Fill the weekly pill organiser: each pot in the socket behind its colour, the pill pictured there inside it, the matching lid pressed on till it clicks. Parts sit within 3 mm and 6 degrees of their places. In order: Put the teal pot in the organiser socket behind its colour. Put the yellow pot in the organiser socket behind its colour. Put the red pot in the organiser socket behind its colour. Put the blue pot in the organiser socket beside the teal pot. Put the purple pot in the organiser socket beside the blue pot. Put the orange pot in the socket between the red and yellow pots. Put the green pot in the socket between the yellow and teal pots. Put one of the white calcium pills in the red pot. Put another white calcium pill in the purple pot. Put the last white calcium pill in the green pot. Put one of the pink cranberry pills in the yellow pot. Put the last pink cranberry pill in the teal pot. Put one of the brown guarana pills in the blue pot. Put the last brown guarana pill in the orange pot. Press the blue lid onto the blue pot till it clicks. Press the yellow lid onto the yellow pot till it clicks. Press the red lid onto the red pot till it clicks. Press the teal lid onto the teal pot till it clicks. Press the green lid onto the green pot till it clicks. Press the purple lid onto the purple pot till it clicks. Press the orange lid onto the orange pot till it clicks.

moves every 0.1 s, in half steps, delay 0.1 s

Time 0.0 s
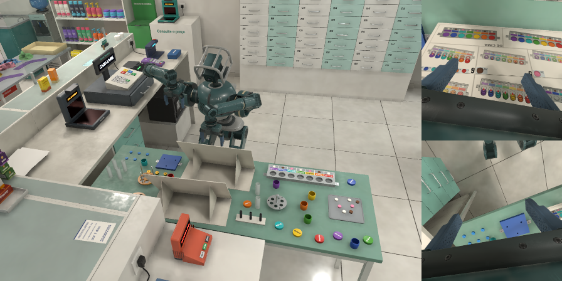C537 R428773709499600500591501458110e384735768 L488787622499600500590501457110e551745662

hold
R500496500 L500496500
R500484500e500484500 L500484500e500484500
R500470500e500468500 L500468500e500468500
R500456500e500458500 L500456500e500458500
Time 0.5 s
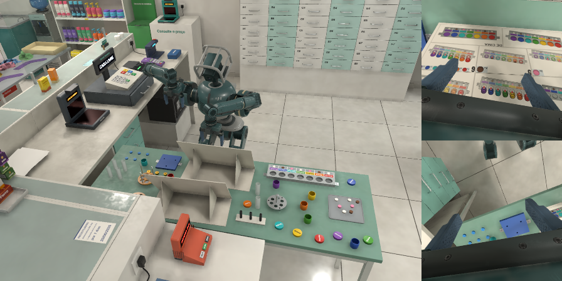C537 R428772709499600500591501458110e384734768 L488786622500600500590501457110e550744662

R500448500e502456499 L500448500e498456501
R500448500e502456499 L500448500e498454501
R500454500e500456500 L500454500e500456500
R500458500e500456500 L500458500e500456500
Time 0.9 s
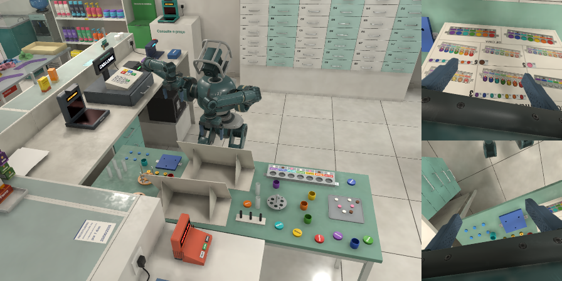C537 R428762709499600500591500458110e384725768 L488775622499600500590501457110e550734662

R500460500e500456500 L500460500e500456500
R500456500e500456500 L500456500e500456500
R500456500e500456500 L500456500e500456500
R500456500e500456500 L500456500e500456500
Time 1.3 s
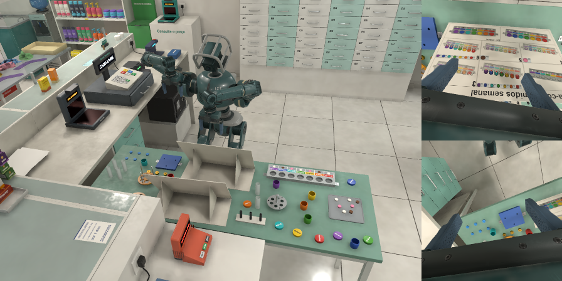C537 R428751709499600500591501458110e385715768 L488765622500600500590501457110e550725662

R500464500e498458501 L500464500e502458499
R500476500e496466502 L500476500e504466498
hold
hold
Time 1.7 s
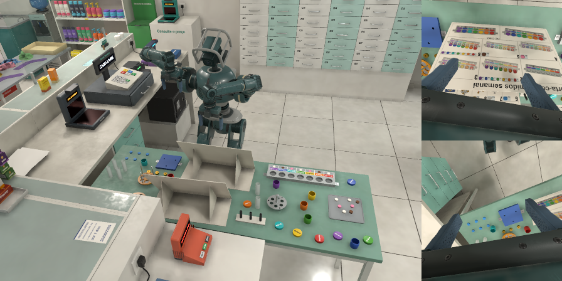C537 R428745709499600500591501458110e384707768 L488758622499600500590501457110e550716662

hold
hold
hold
R485520483500508500460
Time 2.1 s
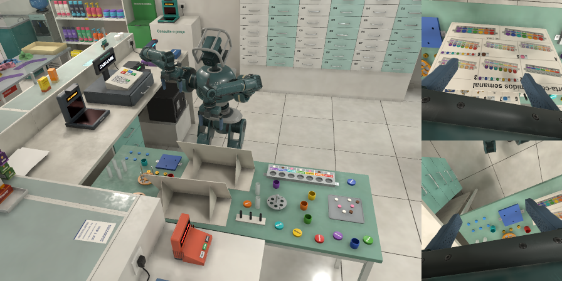C537 R428745709499600500591501458110e384706768 L488759622499600500590501457110e551716662

R468542462498518501460
R454560446496526502460
R451568439496530502460e490516478
R448570438495530503500
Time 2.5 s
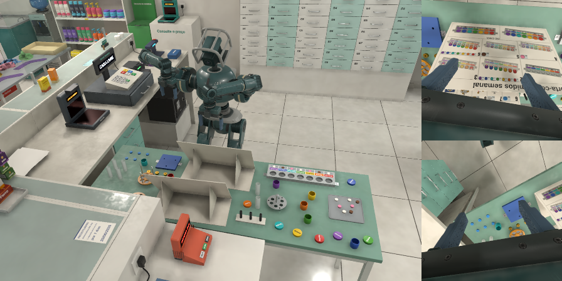C537 R421754700499600498584500445084e382709765 L488758622499600500590501457110e551716662

R447570436495530504500
R447572436495530504500
R447572436495532504500e497518461
R447570436495532504500e501516460
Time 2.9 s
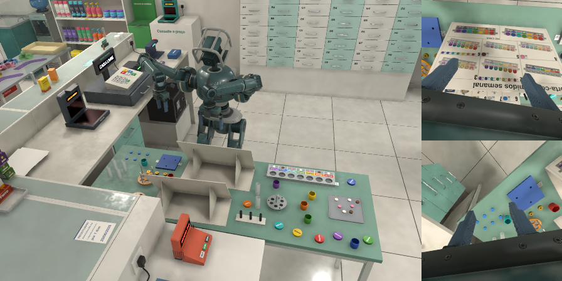C537 R411769687496600496570500428058e380713758 L488758622499600500590501457110e551716662

R447570436496530506500e503518454
R447570436496530506500e498534450
R447572435496530506500e496544449
R447572435495530504500
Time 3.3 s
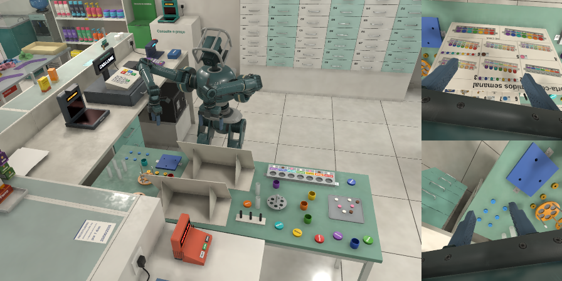C537 R401782675492600496554501416058e380718748 L488758622499600500590501457110e551716662

R447570436496530506500
R447570436496530506500e508546443
R447570436496530506500e509558440
R447570436496530506500
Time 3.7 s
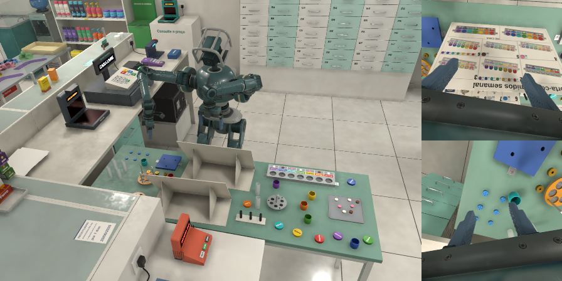C537 R388800660487599497531501405058e381728736 L488758622499600500590501457110e551716662

R447570436496530506500
R450568437497530508500
R454564440499528507500
R464556453498522505500
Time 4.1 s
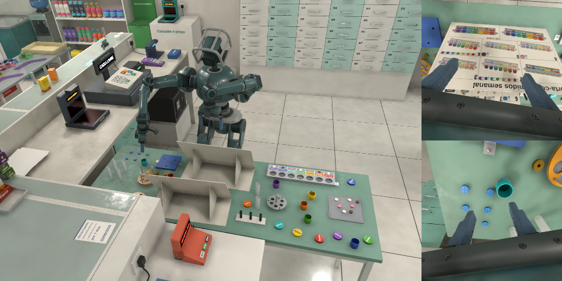C537 R379813649483599499512501401058e386741723 L488758622499600500590501457110e551716662

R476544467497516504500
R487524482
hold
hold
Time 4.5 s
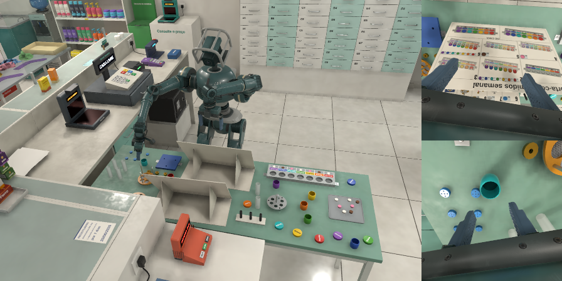C537 R373823641481598500500500400058e393751714 L488758622499600500590501457110e551716662

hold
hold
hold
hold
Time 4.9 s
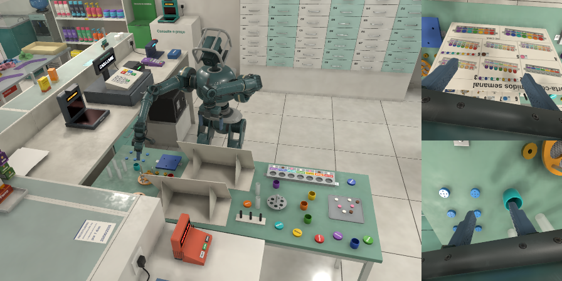C537 R373822641481598500500500400058e393751714 L488758622499600500590501457110e551716662

hold
hold
R496500491500486504500
R489498481499470507500
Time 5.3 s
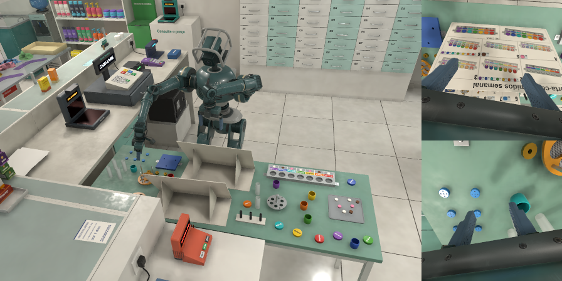C537 R373822641481598500501500400058e393751714 L488758622499600500590501457110e551716662

R486498476500462509500
R486498476500462509500
R486500476498464510500
R486500476495464509500
